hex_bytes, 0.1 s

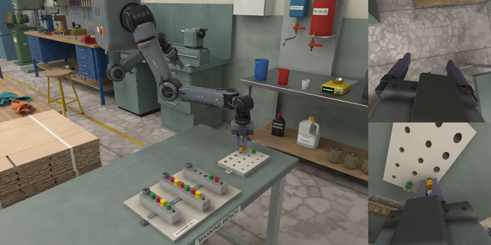R 248 657 1249, 0 100 0, -100 0 8, 17. L -45 441 2000, 51 82 25, 44 0 -90, 94. Base. Camera 1526, -1 39 92, 100 2 0

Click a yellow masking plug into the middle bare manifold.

8AE86E764802804740FFF800800800800800800000800800800
